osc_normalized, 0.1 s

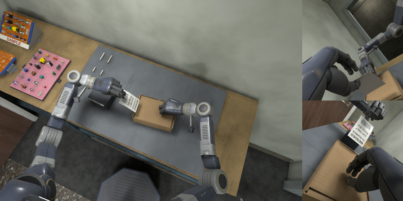R 550 -135 963, 3 38 -92, 7 92 38, 4, tips 15 39 124, 24 58 125, 6 58 125, -10 40 66, -21 39 60. L 546 86 1083, -2 -79 -61, 4 61 -79, 17, tips 15 -30 124, 23 -62 125, 7 -61 125, -10 -40 66, -21 -39 59. Base. Camera 209 -139 1949, 37 8 -93, 22 -97 0

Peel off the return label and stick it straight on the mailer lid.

[0.000, 0.000, 0.000, 0.000, 0.000, 0.000, 0.23, 0.000, 0.000, 0.000, 0.000, 0.000, 0.000, 0.000, 0.000, 0.000, 0.000, 0.000, 0.000, 0.000, 0.000, 0.000, 0.000, 0.000, 0.000, 0.000, 0.000, 0.000, 0.65, 0.000, 0.000, 0.000, 0.000, 0.000, 0.000, 0.000, 0.000, 0.000, 0.000, 0.000, 0.000, 0.000, 0.000, 0.000, 0.000, 0.000, 0.000]
